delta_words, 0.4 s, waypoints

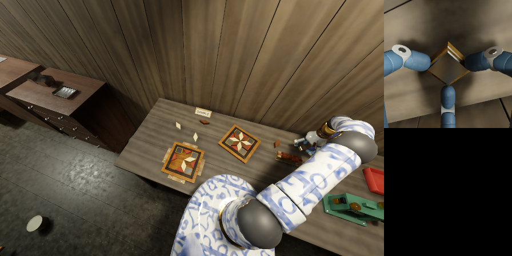R 676 746 359, 1 100 -1, -32 1 95, 42, tips 0 -29 132, 25 14 132, -25 14 132. Base. Camera 1583, 0 83 56, 100 0 0

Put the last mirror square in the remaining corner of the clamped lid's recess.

R left 72 up 58 away 2 cw 1 close 15t500502499i497499499m503499499
